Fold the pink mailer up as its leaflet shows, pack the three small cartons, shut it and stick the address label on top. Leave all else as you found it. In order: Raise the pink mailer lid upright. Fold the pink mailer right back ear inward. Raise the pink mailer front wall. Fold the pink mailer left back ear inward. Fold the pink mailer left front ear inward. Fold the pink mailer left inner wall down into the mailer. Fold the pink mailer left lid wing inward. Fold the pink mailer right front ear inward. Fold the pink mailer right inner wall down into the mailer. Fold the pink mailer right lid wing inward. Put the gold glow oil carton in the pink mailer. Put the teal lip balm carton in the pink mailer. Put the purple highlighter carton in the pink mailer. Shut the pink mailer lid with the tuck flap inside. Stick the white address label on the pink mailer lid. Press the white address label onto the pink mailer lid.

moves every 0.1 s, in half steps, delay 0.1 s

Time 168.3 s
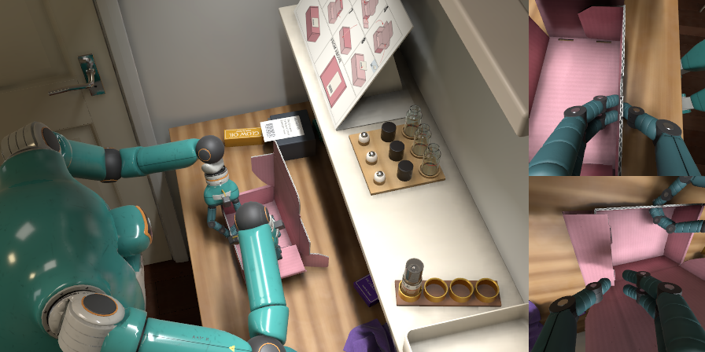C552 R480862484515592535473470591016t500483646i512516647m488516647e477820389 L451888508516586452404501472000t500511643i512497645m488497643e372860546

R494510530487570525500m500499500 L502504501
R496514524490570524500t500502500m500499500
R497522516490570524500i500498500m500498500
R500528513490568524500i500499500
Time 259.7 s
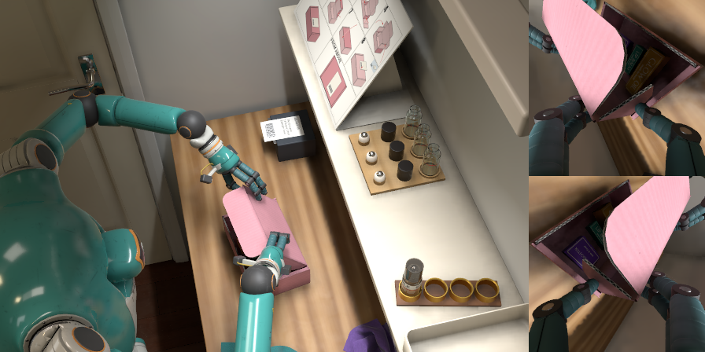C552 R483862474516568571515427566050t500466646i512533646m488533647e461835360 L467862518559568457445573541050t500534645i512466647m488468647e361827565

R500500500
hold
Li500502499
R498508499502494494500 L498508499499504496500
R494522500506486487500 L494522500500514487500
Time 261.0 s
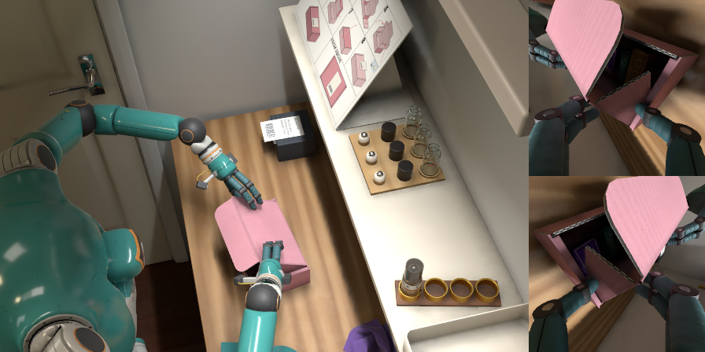C552 R482869474511561578493422562050t500466646i512533647m488533647e458837355 L466869518560560447465579551050t500534645i512467647m488468647e357832563

R503496499482496496500t500498500i500501500 L495488526492496493500
R503496499479496495500 L499486534494500487500t500504500i500497500m500496500
R501498498486498497500t500498500i500500499 L509494524504510482500t500503500i500496500
Rt500499500 L521502513513520479500t500505500i500494500m500494500
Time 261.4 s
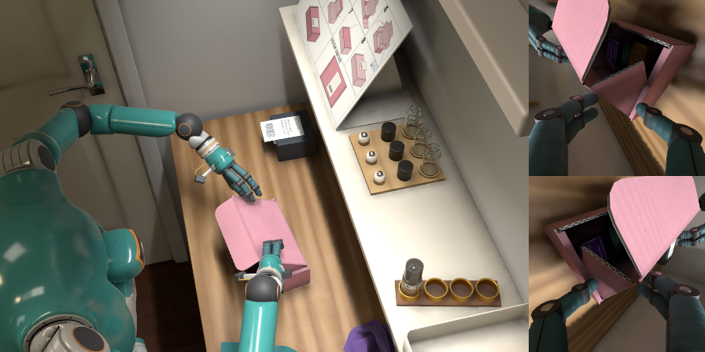C552 R482869474511569572490429570054t500464646i512535647m488535647e461834358 L465867523563555445471582549053t500536645i512466647m488465647e354833563

L528504510516524478500i500495500
L533504507519528481500t500506500i500494500m500494500
L539502505524534485500
Ri500497500 L547500499529540491500t500506500i500494500m500495500
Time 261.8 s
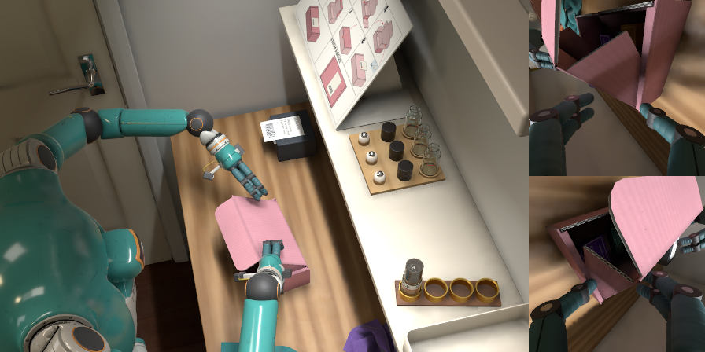C552 R482869473511569571490430570055t500463646i512537647m488535647e462833358 L472868524560553440493578562065t500542645i512460647m488459647e360837560

L551500492531544496500
L547502487531544496500t500505500i500494500m500494500
Ri500497500 L535502478529544495500
L523510470516544497500t500505500i500495500m500494499
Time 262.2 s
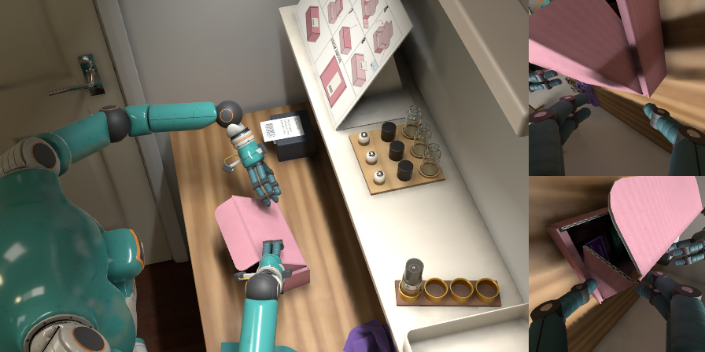C552 R482869473511569571490430570055t500463646i512536647m488535647e462833358 L481869522543564436519562576076t500547645i512454647m488454647e379833557

Ri500496500 L515522463492546499500i500496500
L505530468476542502500t500502500i500498500m500498500
Ri500496499 L497522484474534502500
L494518498477526499500
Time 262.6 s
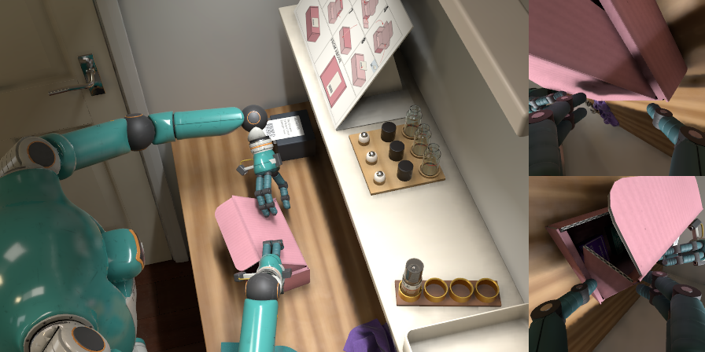C552 R482869473511569571490429570055t500463646i512536647m488535647e462833358 L483873515521559422543567561084t500551646i512450647m488450647e396831548

R501494492 L491516501480520497500
R506476470i500496500 L494510500490512499500
R502454450502502501500i500499500
R482438443506510502500i500502501 L499502502502500501500i500502500
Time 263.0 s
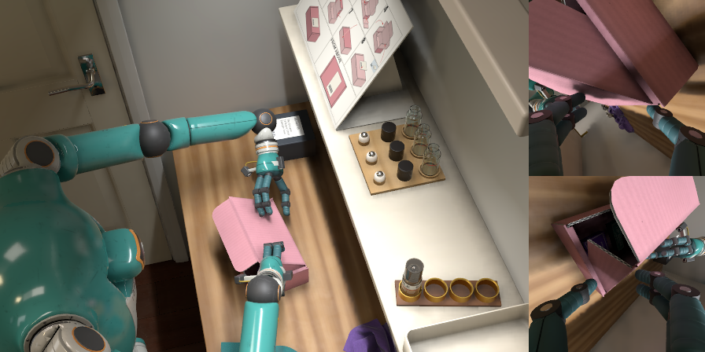C552 R483865469511569571490429570053t500463646i512533646m488535647e462832356 L482875515511549413551572547084t500551646i512449647m488450647e407829540

R454434448508518503500t500501500
R428438469509522503500
R415446496509522503500 Li500503500
R418454524509522503500
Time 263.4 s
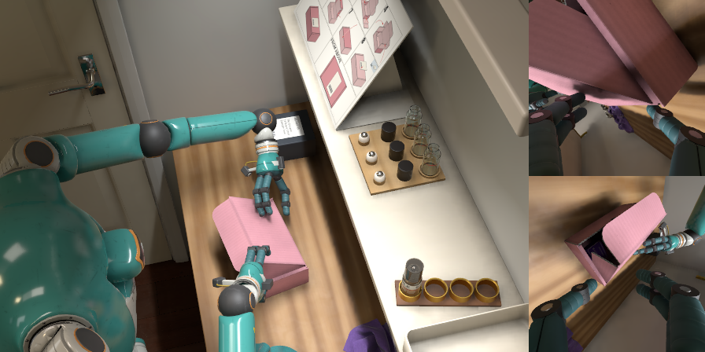C552 R472852460519566573501426567053t500464646i512534647m488535647e458828344 L482875515511549414550572548084t500551646i512449646m488450647e407828539

R430460550509524503500t500501500i500499500m500499500
R442466575509524503500 Li500504500
R456474591509524503500
R466486592509522503500
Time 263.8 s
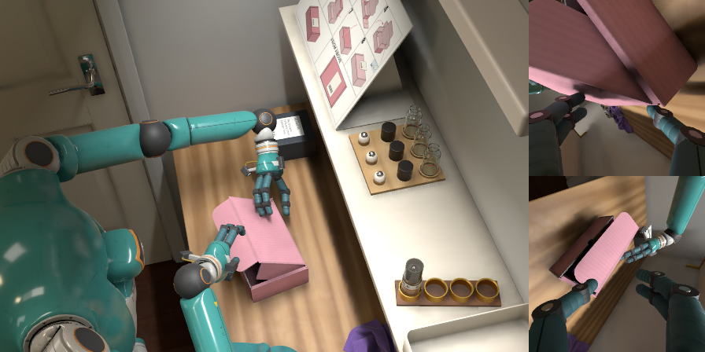C552 R458844472530561573513421560052t500465646i512534647m488534647e459838360 L482875515511549414550572548084t500551646i512448646m488450647e407828539

R474496586510522501500
R482504583510522501500 Li500505501
R489508581509522503500t500501500m500499500
R498514580509524503500
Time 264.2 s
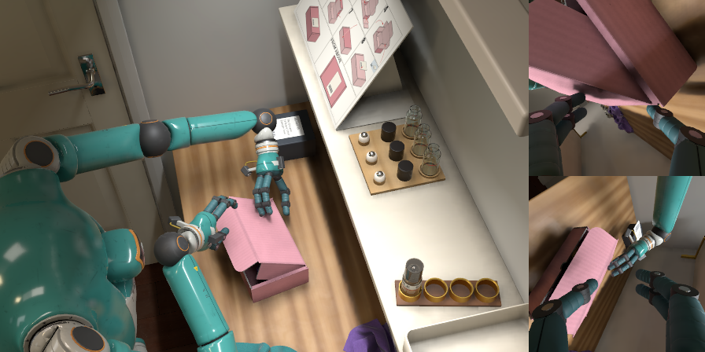C552 R453843491541557571525418552052t500465646i512534647m488534647e456846386 L482875515511549414550572548084t500551646i512449646m488450647e407828539

R503516565508520501500
R501510534 Li500505500
R501502509502502501500
hold
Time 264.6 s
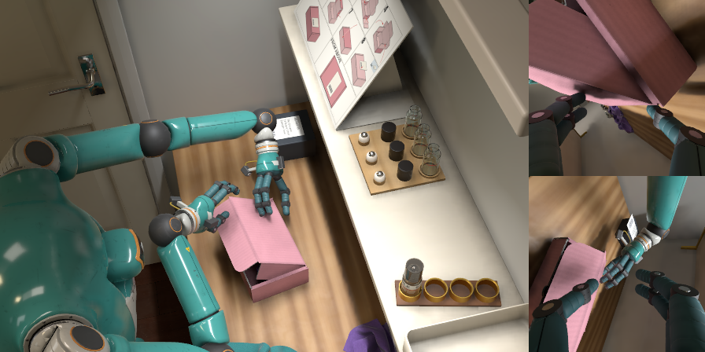C552 R453846502548555569531416545051t500465646i512534647m488533647e450848400 L482875515511549414550573547084t500551646i512449647m488450647e407828539

Li500505500
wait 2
Li500505500
R503500499
hold
R500500500
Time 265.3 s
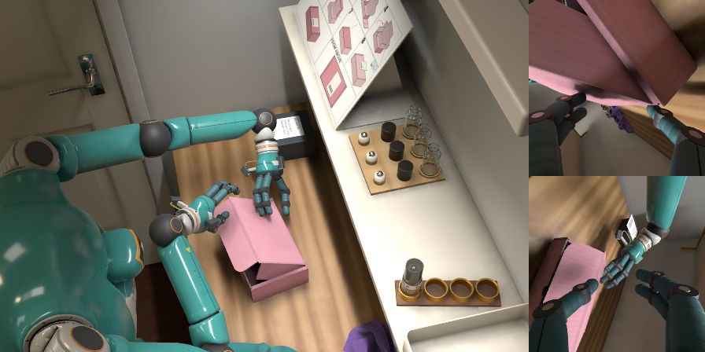C552 R453846501548555569531416545051t500465646i512534647m488533647e451848400 L482875515511549414550572547084t500551646i512450647m488450647e407828539

hold
hold
R496512499e501500492 L496504499506492502500
R492528497500496500500 L489504494511482506500
R491538497 L486502491511480506500
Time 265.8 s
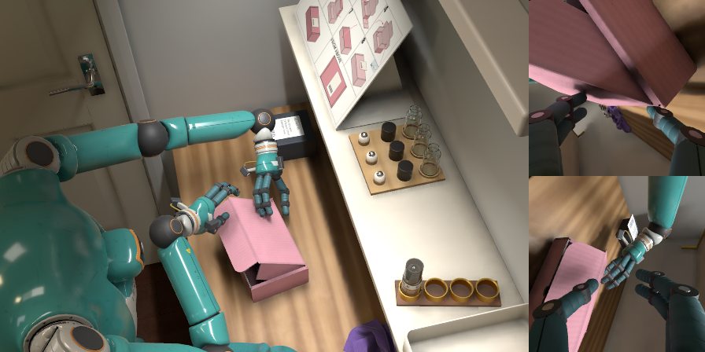C552 R453847501547555569531416545051t500465646i512534647m488533647e451848399 L481875515514551415547572551083t500551646i512451646m488450647e405829541

R494546498 L491502490508488503500
R500546500
R506536502 Li500502501
R509524503 Li500498500
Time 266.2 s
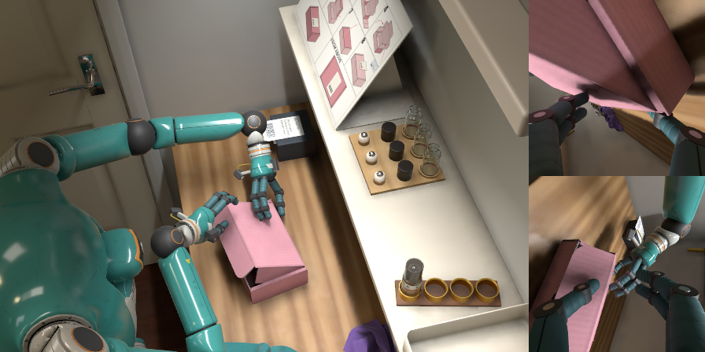C552 R452856501547555570530416545049t500468645i512534647m488533647e448852395 L480875513518555419541571558082t500551646i512454647m488450647e396833546

R511516504 Li500496500
R513516505
R515516505t500497501
R517514506
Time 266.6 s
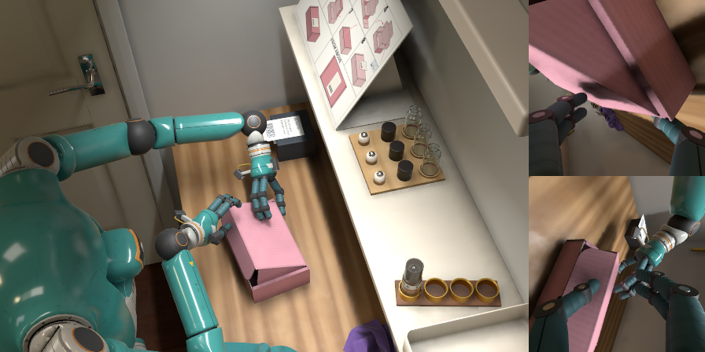C552 R453859502546555570531416545049t500467645i512534647m488533647e447853394 L480875513519555419542570558084t500552645i512451647m488450647e396833546

R520512505
R518510504t500497500 L500500500500500500500t500498500
Rt500498500
R506502502t500499500
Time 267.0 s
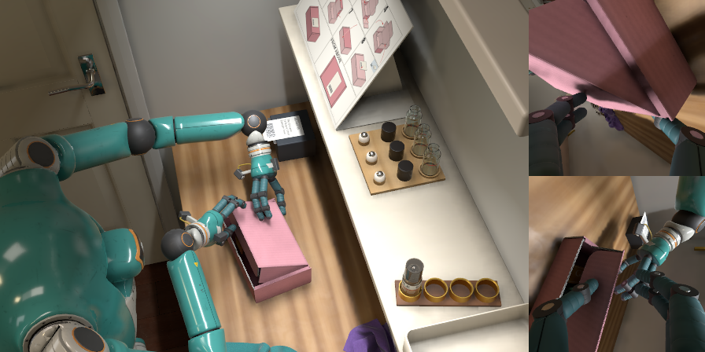C552 R456862503546555570531416545052t500465646i512534647m488533647e448853393 L480875514519555419542570558085t500552645i512450647m488450647e396833546

Lt500497500
hold
R506506500t500501500 L498502499503500499500
R508516496 L497504497508502494500
R507524492t500501500 L496506494514502490500e480500516
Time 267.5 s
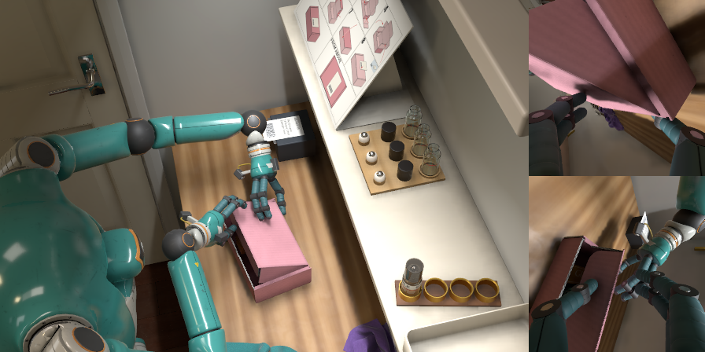C552 R456862503546555570531416545052t500465646i512534647m488533647e448853393 L480875514519556420543569559085t500552645i512450647m488450647e396833546

R504520493t500501500 L494506494517502489500t500497501
R499512496 L494508494516502491500
R497508497t500502500 L494510494516502491500
R493506496498498499500t500502500e503500497 L494512494516502491500t500498500
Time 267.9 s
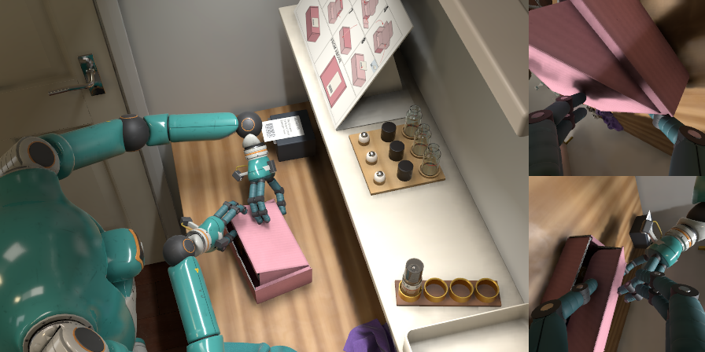C552 R456866501546555570531416545053t500464646i512534647m488533647e446854391 L479876513523563426548559565083t500550646i512450646m488450647e392833549

R489504490497498501500e506498496 L494512494516502491500
R486504485495500502500i500501500m500501500 L494512492513502492500t500501500
R484506484492500504500
R486506487492500504500 Lt500502500
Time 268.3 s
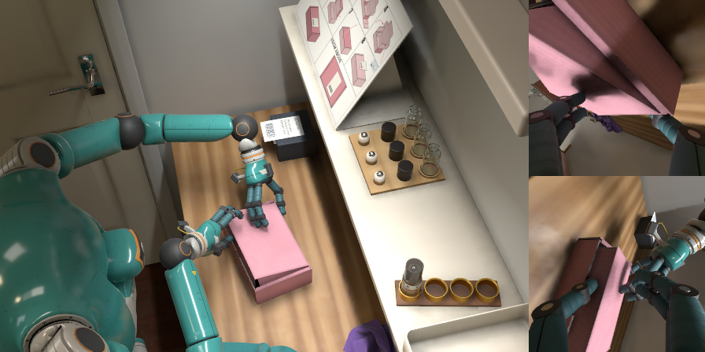C552 R453868499545558568532418548052t500465646i512534647m488534647e446855389 L479877512526568431552550569083t500550646i512449646m488450647e389834551

R492504493t500499500 Lt500502499
Li500501501
Li500502501
Lt500499500
R504502489499500502500 Lt500499500
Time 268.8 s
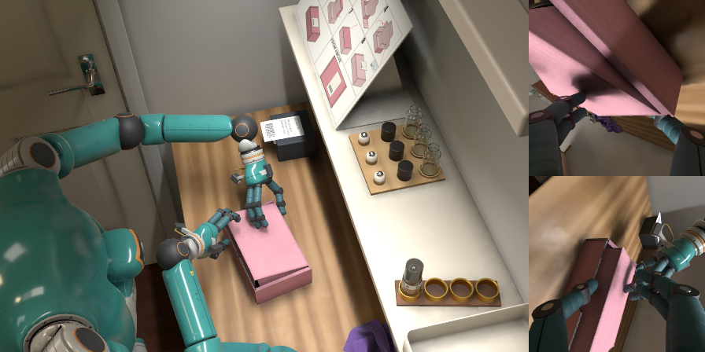C552 R451869497544560566533420550052t500465646i512534647m488534647e446855389 L479877512526568431552550569085t500552645i512449647m488450647e388834551

R516506465497498503500
R525512445492498504500t500499500m500501500 Li500502500
R525520445492498506500
R520528454492498506500
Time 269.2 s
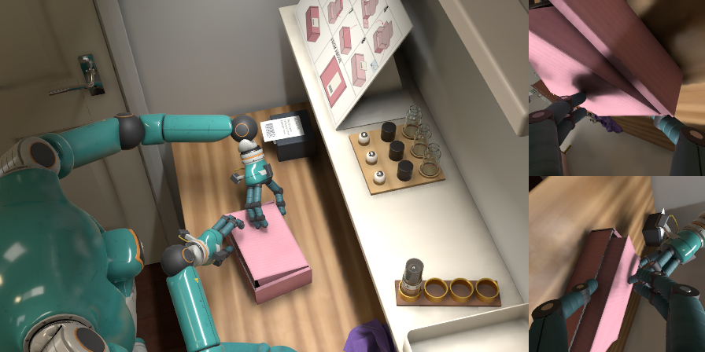C552 R454870491543563565534422553053t500464646i512534647m488534647e448854383 L479877512526568431552550569084t500551645i512450647m488450647e388834551

R515530469492498506500
R509534480492498506500i500501500m500501500e505492479
R502542488494498504500e498498487
R496544494 L502498505
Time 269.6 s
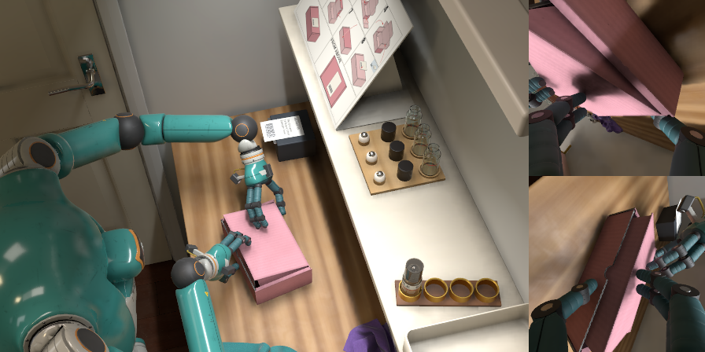C552 R458877484539568562536427558054t500464646i512535647m488535647e449853375 L479877512526568431552550569084t500551645i512450647m488450647e388834551

R495544496497500501500 L507482522i500500499
R498536499 L505462540i500499500
R498530499i500498499 L486450554
R498522499i500497499m500499500 L476454551
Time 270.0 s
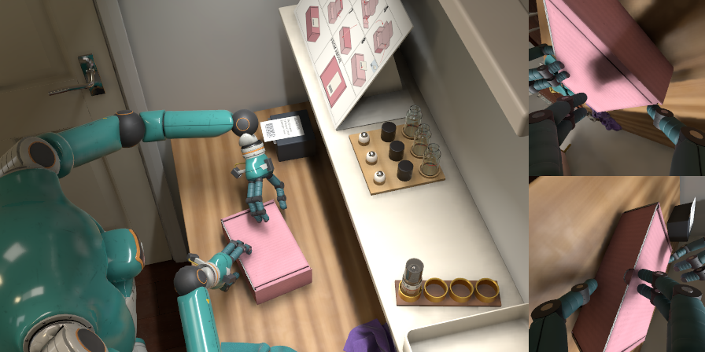C552 R457885483538569561537428559056t500464646i512537647m488536647e446855373 L479874516526568432552549570083t500551645i512451646m488450647e389832553

Rm500497500 L483476530
R500516500i500494500m500495500 L496494507
Ri500492500m500493500
R501508503i500491500m500492500
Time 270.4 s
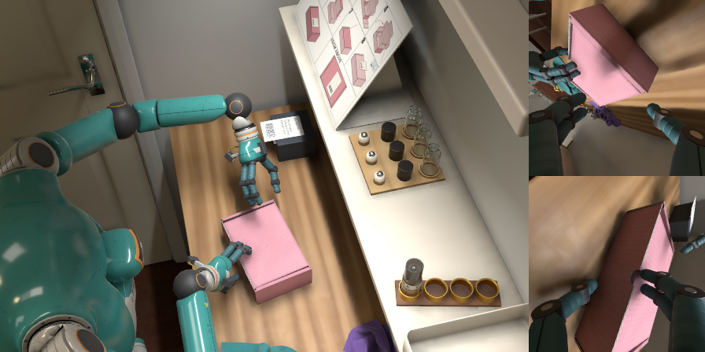C552 R457886483539568562536427557059t500464646i512540646m488540646e445856372 L476868523526568432552549570084t500551645i512450647m488450647e386829556

R501496503i500490500m500491500
R502482501i500490500m500490500
R500470500i500491499
R493460491i500493499m500494500
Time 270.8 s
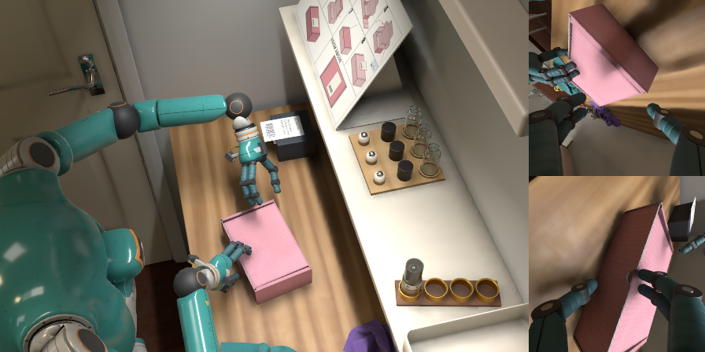C552 R457885483538569562537428558054t500464646i512535647m488535646e446855373 L476868523526568432552549570084t500551645i512450647m488450647e386829556

R481456476i500501500m500502500e511488491 L500500500
R476462471i500505501m500504500
R485480482
R494494494m500503500
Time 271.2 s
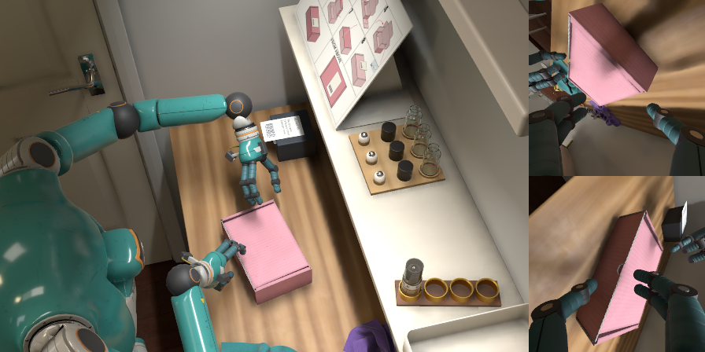C552 R454876479538569561537428559051t500464646i512532646m488533646e448853372 L476868523526568432552549570084t500551645i512450647m488450647e386829556

hold
hold
R498482495490490503500t500501500m500499500 L494484513491484501500t500499500
R494462487482480504500i500499500m500500501 L487468525480470504500t500494500i500504500m500504500
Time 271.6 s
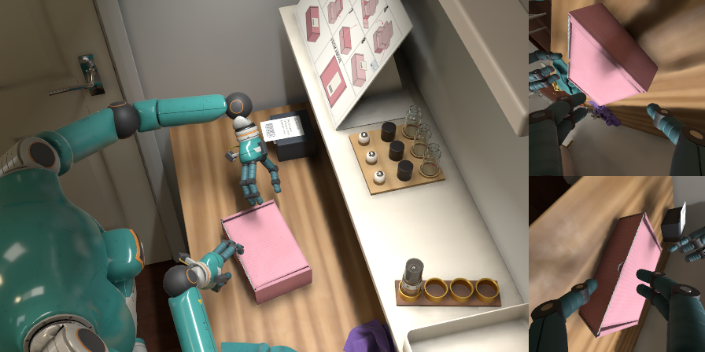C552 R453876478537570561537429560054t500464646i512535647m488535646e448853371 L476867523527568432551550570084t500551645i512450647m488450647e386829556

R494454485477474505500t500504499i500496499m500497500 L484470533475464504500t500497500i500503500m500503500
R497464484477474507500t500502500i500498500m500498500 L487482531475464504500t500496500i500505500m500504500e445508517
R503470484477476505500t500504500i500497500m500497500 L495492534477464505500i500505500m500504500
R508478484477476505500t500500501i500500501m500499500 L504498537477464505500i500505500m500505500
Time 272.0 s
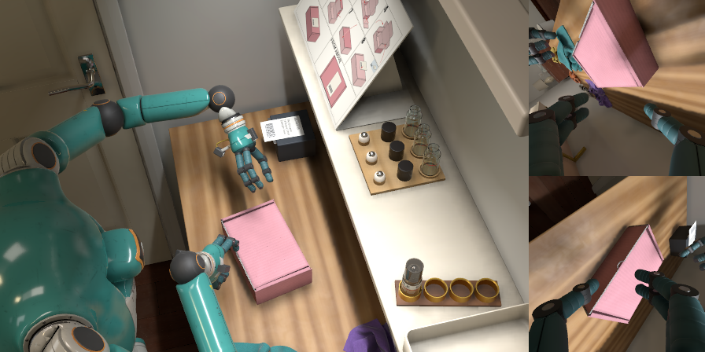C552 R452867474524580554526441576049t500466645i512533646m488533647e458844374 L473861530544557430531563571076t500547645i512454647m488453647e375830560

R512482483477474507500i500499500m500499500 L513502541475464504500t500498500i500505500m500505500
R516484484477474507500t500501500 L519502544475464504500t500494500i500505500m500505500
R520486486479476505500t500501500m500499500 L521500543478464503500t500495500i500505500m500505500
R524488485479476505500 L522502546478462503500t500495500i500505500m500505500
